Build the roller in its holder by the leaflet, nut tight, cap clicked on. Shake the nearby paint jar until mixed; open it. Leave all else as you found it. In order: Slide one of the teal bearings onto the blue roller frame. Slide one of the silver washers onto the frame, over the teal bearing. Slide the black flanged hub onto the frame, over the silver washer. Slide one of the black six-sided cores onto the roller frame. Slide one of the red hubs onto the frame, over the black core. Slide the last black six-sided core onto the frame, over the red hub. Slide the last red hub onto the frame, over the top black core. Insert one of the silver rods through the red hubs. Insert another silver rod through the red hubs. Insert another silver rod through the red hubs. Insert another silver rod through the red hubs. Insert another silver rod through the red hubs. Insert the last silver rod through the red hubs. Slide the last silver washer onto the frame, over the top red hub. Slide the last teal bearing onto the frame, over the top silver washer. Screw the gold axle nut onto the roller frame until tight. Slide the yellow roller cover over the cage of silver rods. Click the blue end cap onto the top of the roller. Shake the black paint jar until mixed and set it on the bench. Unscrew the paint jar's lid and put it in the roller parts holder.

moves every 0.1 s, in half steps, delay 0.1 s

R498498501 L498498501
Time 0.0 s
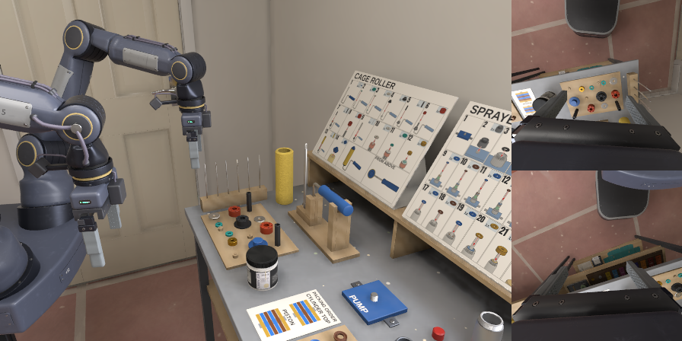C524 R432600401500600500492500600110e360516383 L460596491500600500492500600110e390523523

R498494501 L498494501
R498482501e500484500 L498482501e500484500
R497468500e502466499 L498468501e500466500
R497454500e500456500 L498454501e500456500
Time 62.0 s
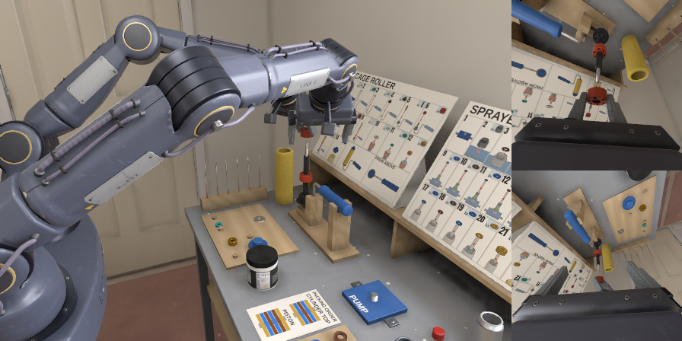C524 R535576464500582557400500499110e481526373 L536587515542581541430501571036e436519480

hold
hold
L498512497
L498526497503500500500
L498530497
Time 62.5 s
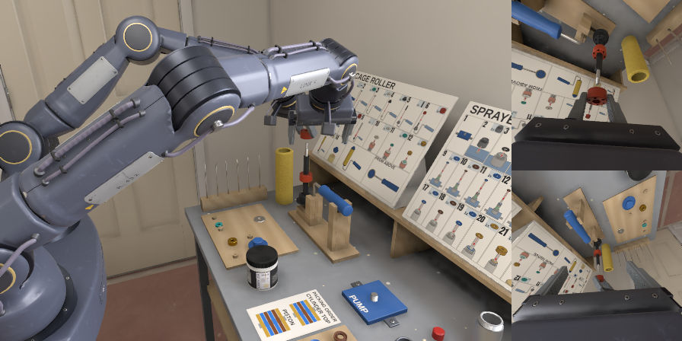C524 R535576464500582557400500499110e481526373 L536589515542581541429500571036e436520480

L498528497
L497542500
L497560500
L497552500
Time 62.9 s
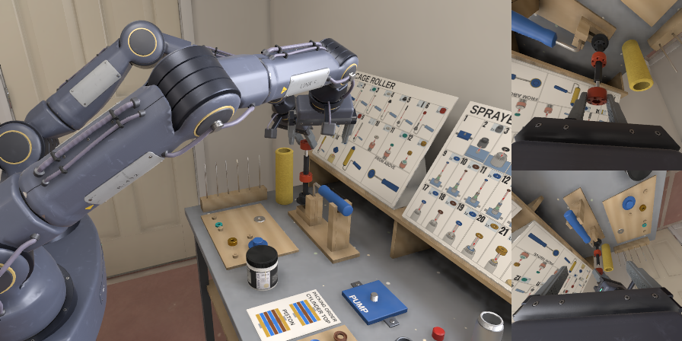C524 R535576464500582557400500499110e481526373 L536598514541581542430499571036e438522479

L497530500
L496512498
hold
hold
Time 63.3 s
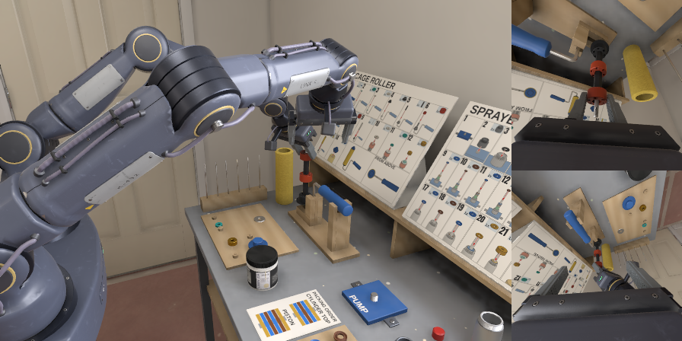C524 R535576464500582557400500499110e481526373 L536604514542581542430500571036e440525479

hold
L497502500500500500514
L497502500500500500508
hold
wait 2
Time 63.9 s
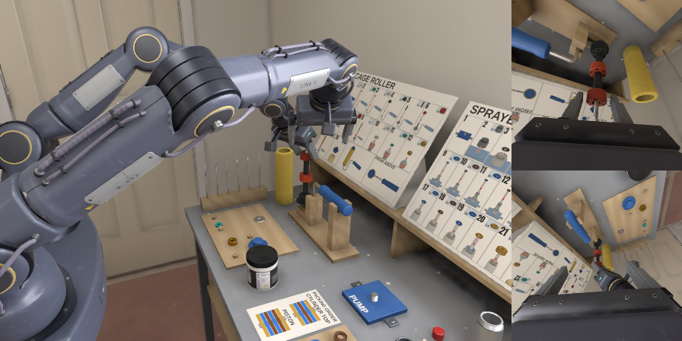C524 R535576464500582557400500499110e481526373 L536605514542581542430499571050e440525479

hold
R489506481490516502500 L482486488500498500500
R472520449471546503500 L455468468498498501500
R459526424459566507500 L429464472495494503500e456444499
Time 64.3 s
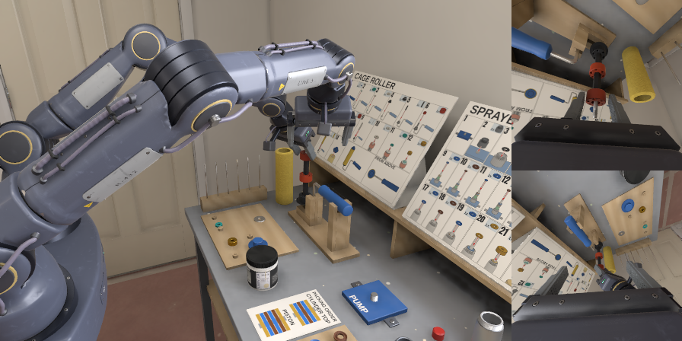C524 R534577461504585552400499509110e480524373 L534603513541581542429499570044e439523478

R453528416456572514500 L411482501490486510500
R453532416456574521500 L402502527485482513500
R450532415458576527500 L399510537483480514500
R447528417463574531500 L399510537483478514474
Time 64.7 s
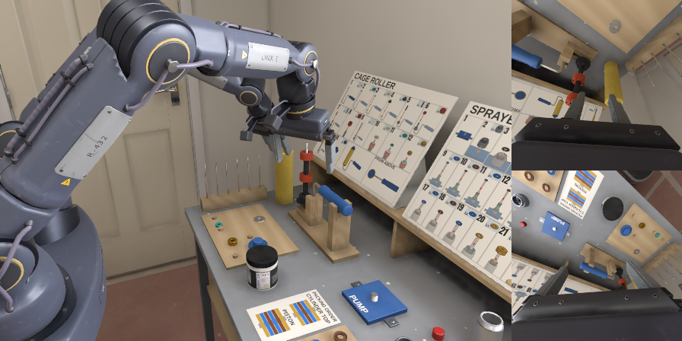C524 R524584444512598517419499559110e468510374 L514600514532587539422500563044e429512480

R443528418468574537500 L398508535482478513500
R441528422473574541500 L398508535482480513500
R438526426479572544500 L399506534482480513500
R437526427486574546500 L399506534481478511500
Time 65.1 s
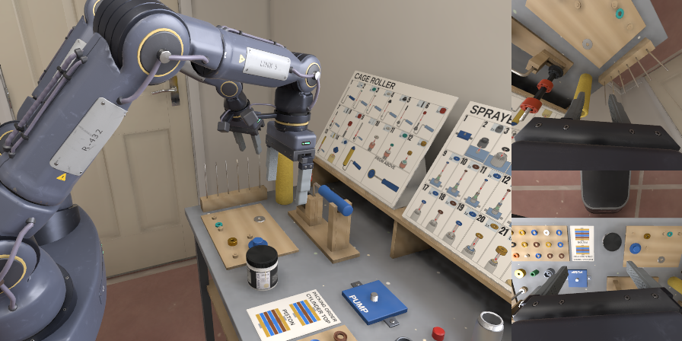C524 R512590427487599495463500593110e466509376 L493602522518594531413500550041e418507487

R439522433494572548500 L401506533480478509500
R440522435500574549500 L399506534480480509500
R442522438507574549500e516504425 L401506533481480508500
R444520441513572547500 L403506532481480508500
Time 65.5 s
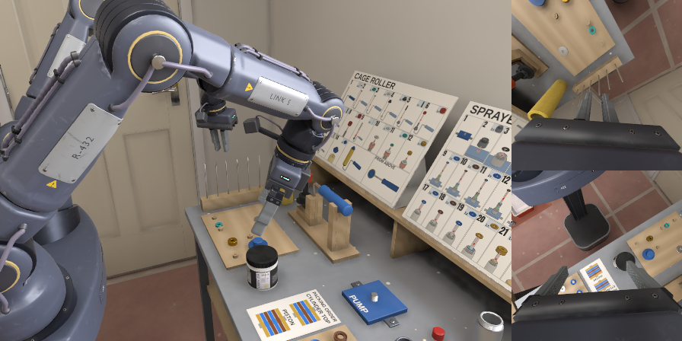C524 R499595412454588509518500598110e469510367 L471604529507598518407500536018e407504493

R447518442519572545500 L401506533479480508500
R452518446526574540500 L407512531480480507500
R455518443531576537500 L416522527483482504500
R457518442536574534500 L442522519488488504500
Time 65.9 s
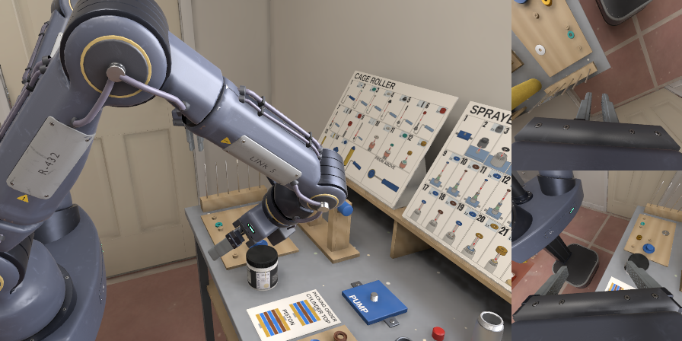C524 R488600400445566551567500574110e468509348 L451607536501600504402500521018e397503498

R463516443540572526500 L474510508
R468520444541570520500
R472526446539564514500
R477546457530550508500
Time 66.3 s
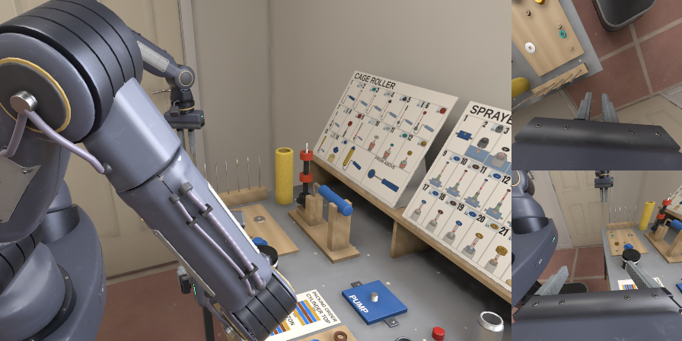C524 R481604388473537589596500529110e464511329 L446609538500600500402500518018e395504500

R487572475515526504500
R494570492506510501500 L498498501
R497536500
R497506500
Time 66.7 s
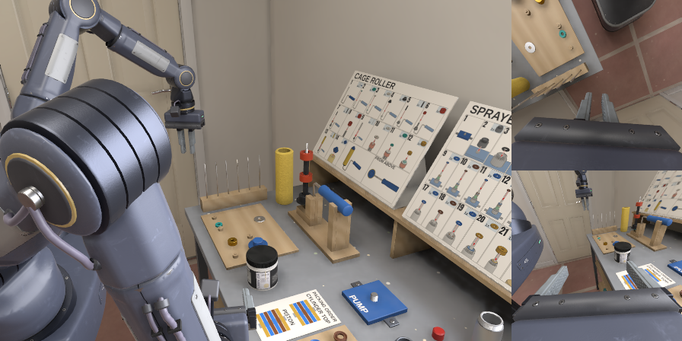C524 R479617384490525596599500510110e470525318 L446609538500600500402499518018e395504500

hold
hold
B502503496
B506512484
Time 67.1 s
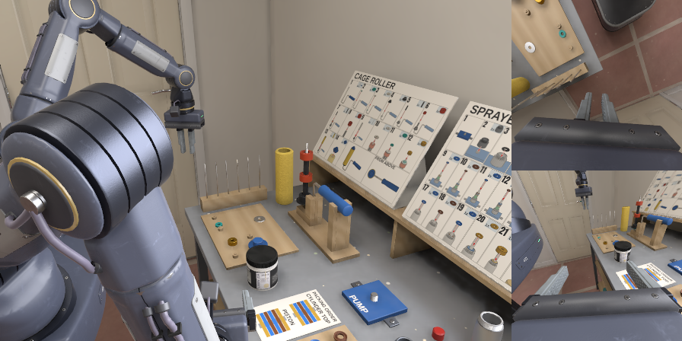C524 R479617384490526596599500511110e471526318 L446609538500600500402500518018e395504500

B513525468
B519538453
B524546441
B527550435
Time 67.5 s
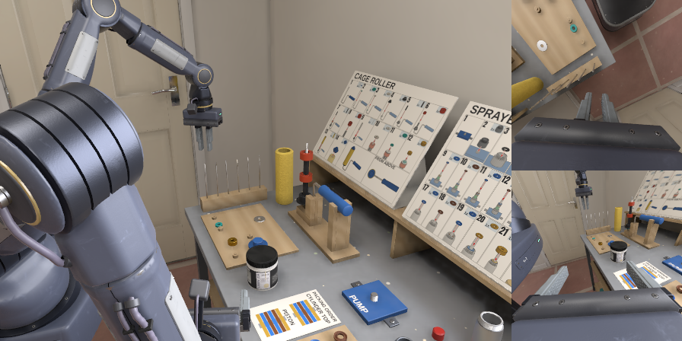C524 R478617386500526597600500500110e464526321 L463609544500600501404500529018e405504509

B528551434
B525547439
B522540447
B516529462
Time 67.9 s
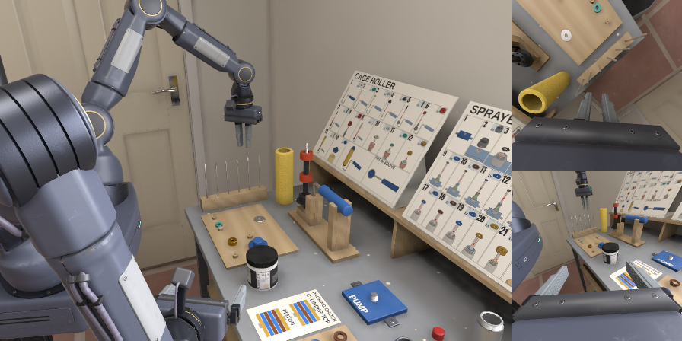C524 R478617392519526595598500481110e451526330 L493609549500600500411500547018e430504526

B509518477
hold
hold
hold
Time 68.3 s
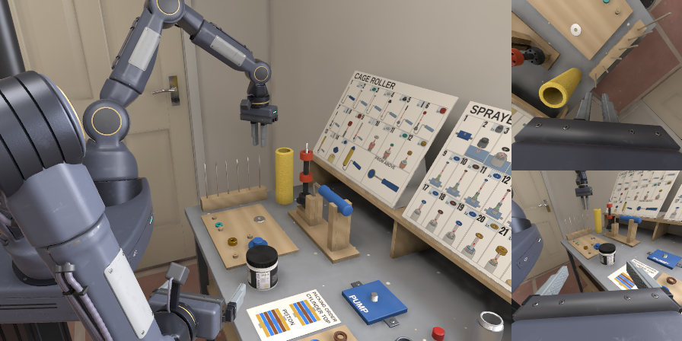C524 R478617393524526593597500475110e447526334 L502609549500600500414499551018e441504531

hold
hold
hold
hold
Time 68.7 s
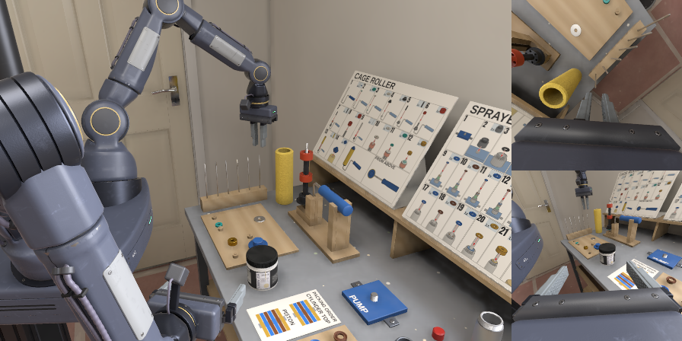C524 R478617393524526594597500475110e447526334 L502609549500600500414500551018e441504531

L499524496
L500548493
L501546494
L499528498499500498500
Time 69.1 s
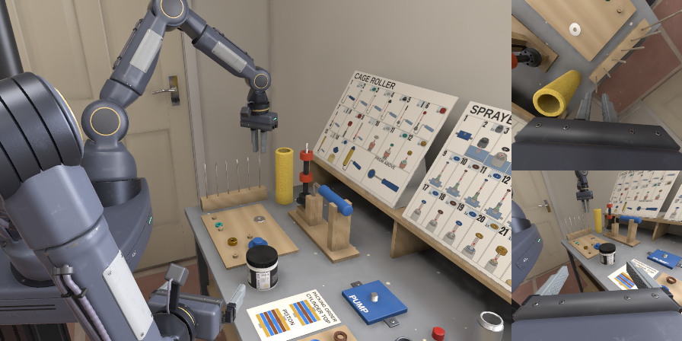C524 R478617393524526594597500475110e447526334 L502615548500600500414499551018e443506532

L497512500
hold
hold
L500498500500500500482
hold
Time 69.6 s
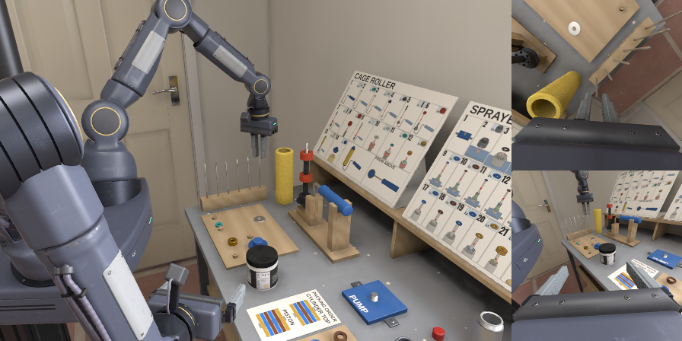C524 R478617393524526594597500475110e447526334 L502618548500600500414500551018e445507533

hold
hold
hold
hold
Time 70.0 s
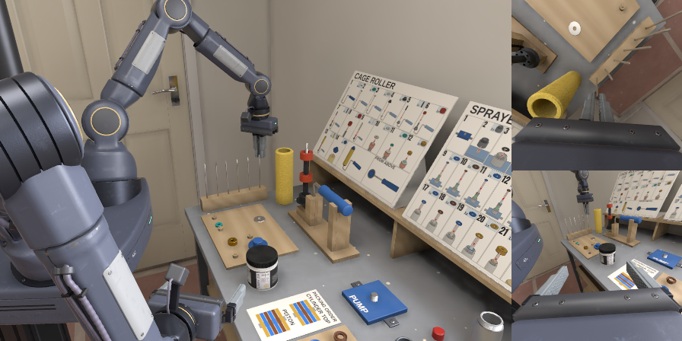C524 R478617393524526594597500475110e447526334 L502618548500600500414500551003e445507532

L497492500
L498458501
L500420500
L504402495
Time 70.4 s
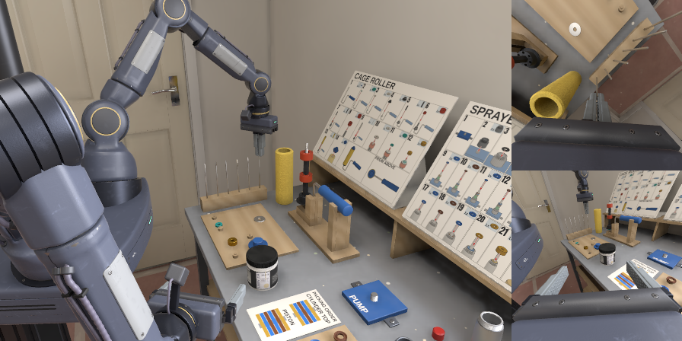C524 R478617393524526594597500475110e447526334 L502614548500600500414500551002e443506532

L509402489
L514402485
L516402484
L516402484
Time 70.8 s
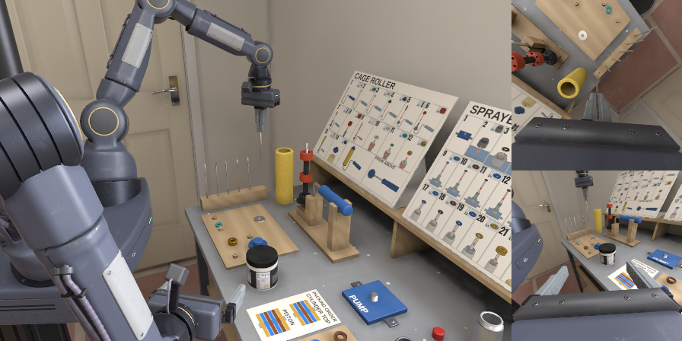C524 R478617393524526594597500475110e447526334 L504593546500600500414500551002e436500528

L517406483
L523414477
L529428472
L540440462
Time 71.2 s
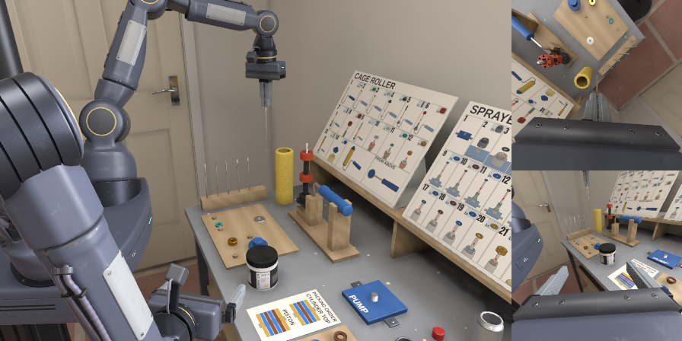C524 R478617393524526594597500475110e447526334 L509573542500600500414500551002e433497525

L550452453
L560468446
L564478441
L565488440
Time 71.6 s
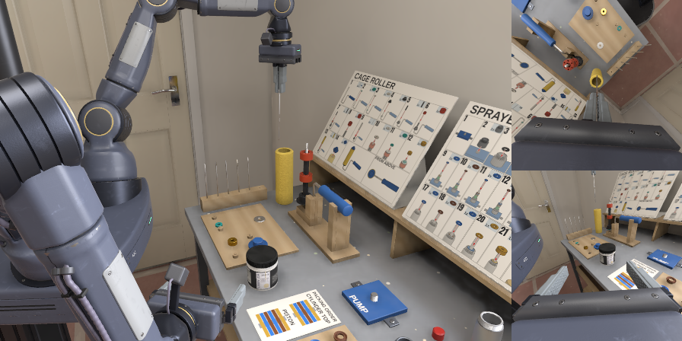C524 R478617393524526594597500475110e447526334 L519562532500600500414500551002e442500522

L558496447
L536506468
L509510489
L498506501
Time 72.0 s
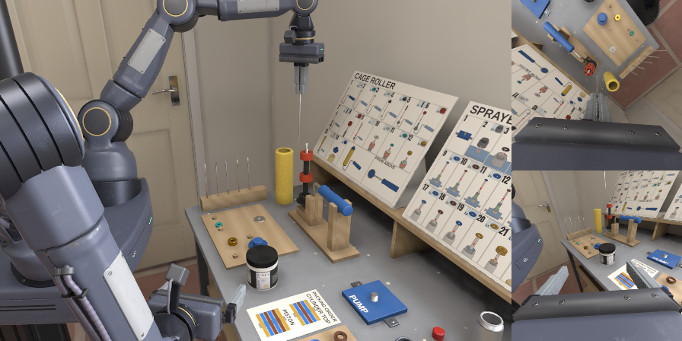C524 R478617393524526594597500475110e447526334 L532561521500600500414500551002e453505516

L497500502
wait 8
L497500502
hold
hold
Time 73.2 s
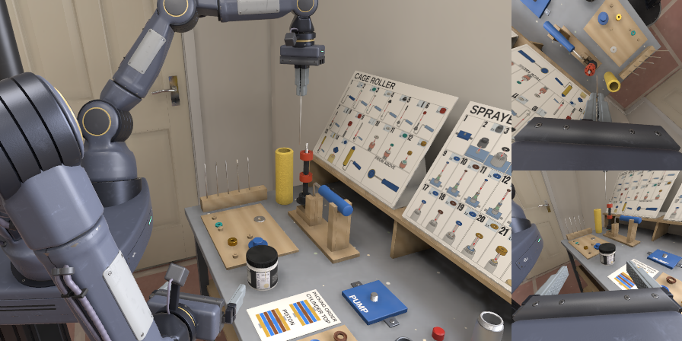C524 R478617393524526594597500475110e447526334 L532562521500600500414500551002e453505517

L498498501
L502498499
L519504489503500498500
L536510478507500495500
L526514482
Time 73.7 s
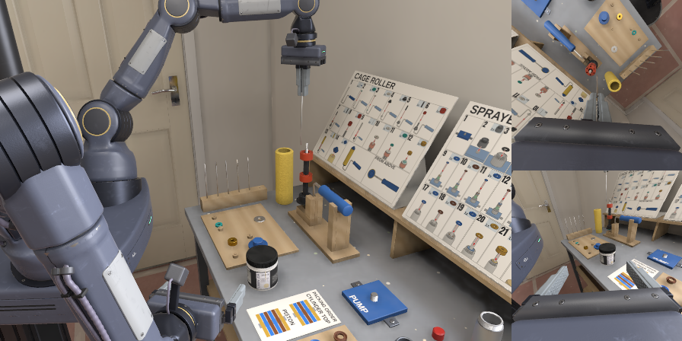C524 R478617393524526594597500475110e447526334 L534563520501600501414500551002e455506516

L507516495
L497522502
L497532502
L498554501
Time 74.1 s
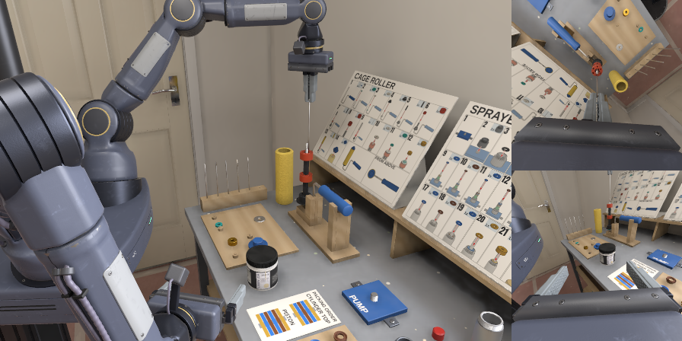C524 R478617393524526594597500475110e447526334 L537567518502600503414500551002e457508514

L498578501
L498588501e512516514
L497588500
L496586501
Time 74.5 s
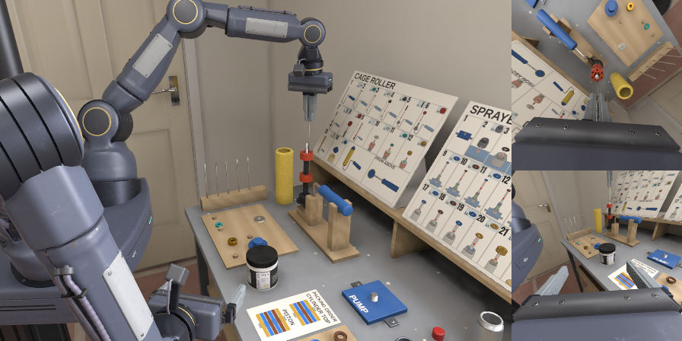C524 R478617393524526594597500475110e447526334 L538582518502600503414500551002e459510516

L497578502
L498558501
L498536501
hold
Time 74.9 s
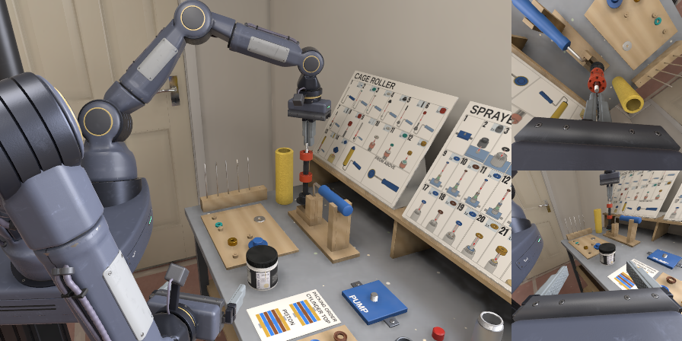C524 R478617393524526594597500475110e447526334 L537599518502600503414500551002e462513517

L496504501
hold
L498498501
L498498501500500500515
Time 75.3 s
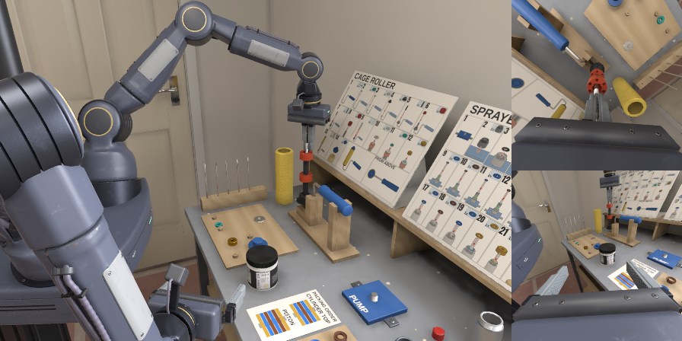C524 R478617393524526594597500475110e447526334 L537601518502600503414500551002e463514517

L498498501500500500510
hold
hold
hold
hold
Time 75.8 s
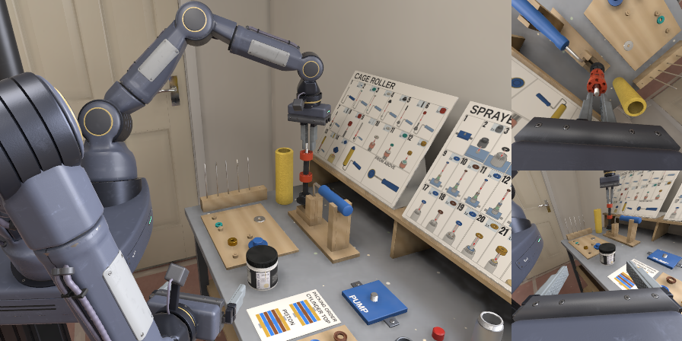C524 R478617393524526594597500475110e447526334 L537601518502600503414500551012e463514517

L498492501
L494462502
L485434506
L454452522
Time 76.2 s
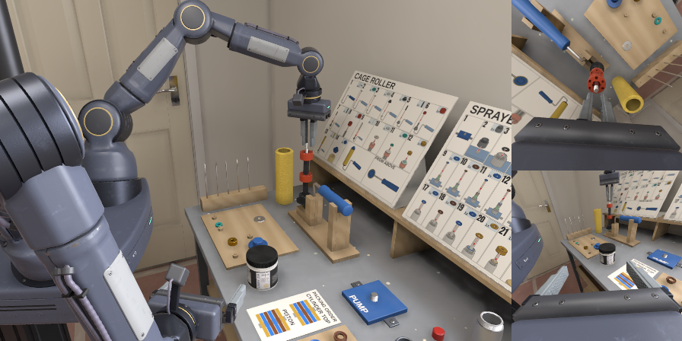C524 R478617393524526594597500475110e447526334 L537596518502600503414500551012e462513517

L424490538498500501500
L410510549
L410512549498500501506
L408512547498500501500
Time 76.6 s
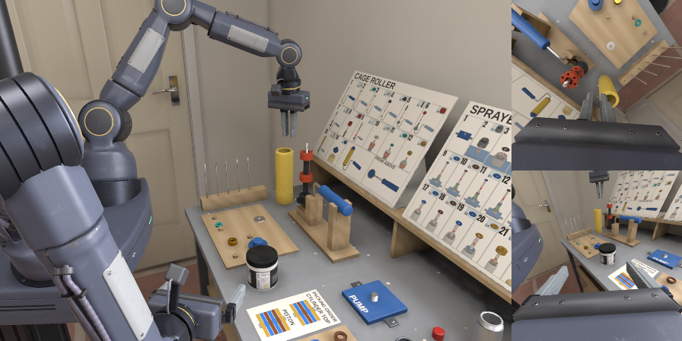C524 R478617393524526594597500475110e447526334 L521594526502600502414500551012e450505521

L410514546497500502500
L414524545
L418536543
L426548537500500503500
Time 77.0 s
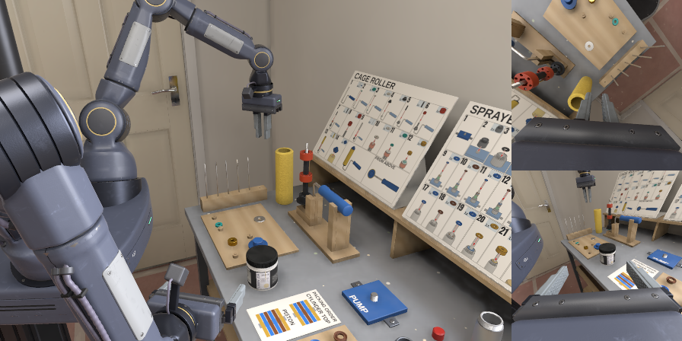C524 R478617393524526594597500475110e447526334 L502598536501600501414501551018e437499526

L437556532
L461544520
L483524507
hold
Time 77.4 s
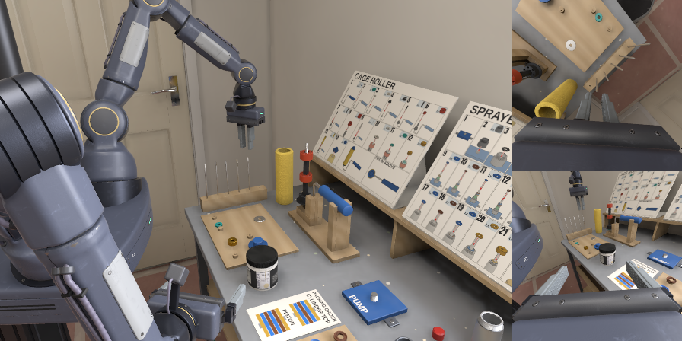C524 R478617393524526594597500475110e447526334 L492608542500600500414500551018e433499528

hold
hold
L498500501
L500504500
L499526498
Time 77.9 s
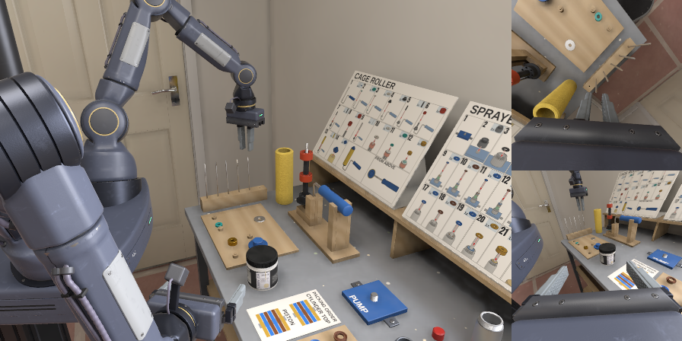C524 R478617393524526594597500475110e447526334 L492609542500600501414500551018e434499529

L498546497497500500500
L496542498
L497526500
L497512500
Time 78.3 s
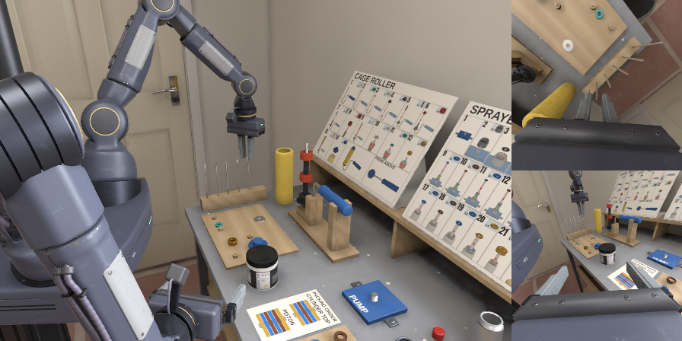C524 R478617393524526594597500475110e447526334 L492617541500600499414500551018e438502530

hold
hold
L498498501500500500482
hold
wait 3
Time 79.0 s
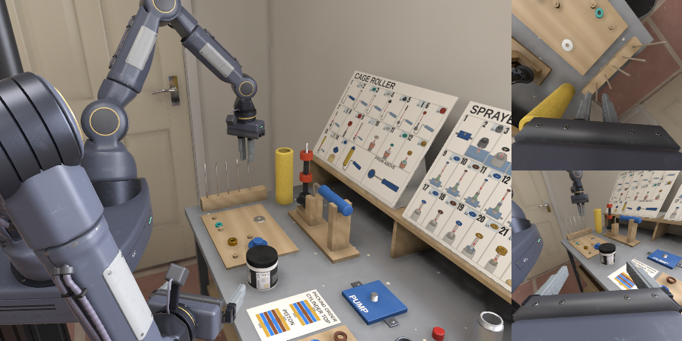C524 R478617393524526594597500475110e447526334 L492618541500600499414500551014e439502530

hold
L500476500
L500436500
L510410490
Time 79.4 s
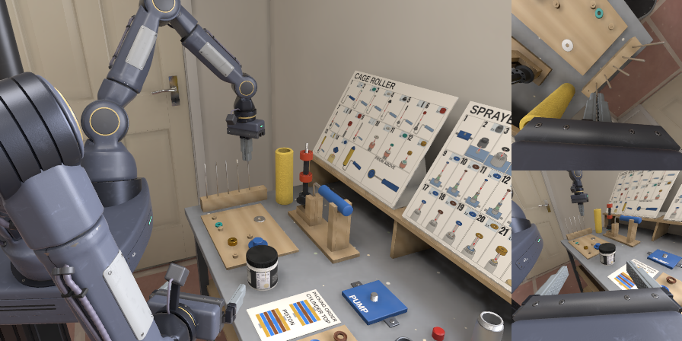C524 R478617393524526594597500475110e447526334 L492616541500600499414500551002e438502530

L528414473
L547422462
L555426457
L555426457e513500491
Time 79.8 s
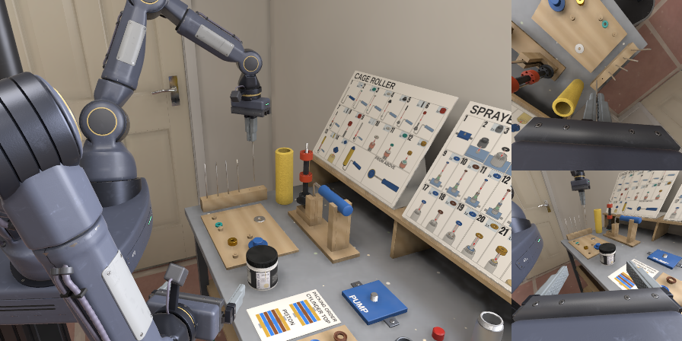C524 R478617393524526594597500475110e447526334 L498598536500600499414500551002e432497526

L553428458
L553426458
L554426455
L552428456
